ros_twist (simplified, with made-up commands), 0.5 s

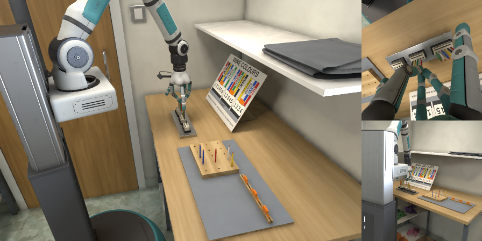R 507 108 132, 0 0 -100, 100 -1 0, 1, tips 0 -7 146, 100 -32 140, 5 6 147, -6 7 147, -89 -29 145. Base. Camera 23 -912 630, 37 80 -48, 90 -44 -4

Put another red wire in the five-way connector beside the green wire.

twist: {linear: {x: -0.001, y: -0.003, z: 0.000}, angular: {x: 0.00, y: 0.00, z: 0.00}}
gripper: {position: 0.000}
thumb: {thumb_x: 0.000, thumb_y: 0.000, thumb_z: 0.000}
index: {index_x: 0.000, index_y: 0.000, index_z: 0.000}
middle: {middle_x: 0.000, middle_y: 0.000, middle_z: 0.000}
ring: {ring_x: 0.000, ring_y: 0.000, ring_z: 0.000}
little: {little_x: 0.000, little_y: 0.000, little_z: 0.000}
cmd_vel: {linear: {x: 0.000, y: 0.000}, angular: {z: 0.000}}
